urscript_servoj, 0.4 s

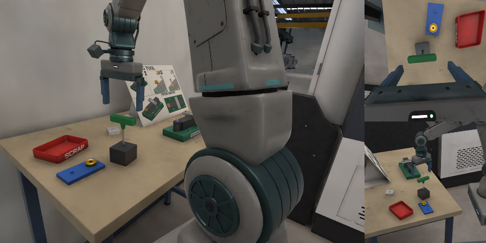R joints -4 13 -10 107 3 59 54, 504 -39 185, 1 0 -100, 88 47 1, 110. Torso joints 520. Base. Camera -47 198 338, 71 -62 -32, -63 -77 8
servoj([-0.0614, 0.2269, -0.1727, 1.8750, 0.0469, 1.0312, 0.9512])
rq_move(0)
set_torso([0.520])
set_base([0.000, 0.000, 0.0000])

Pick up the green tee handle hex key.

servoj([-0.0625, 0.2440, -0.1673, 1.9581, 0.0525, 0.9315, 0.9382])
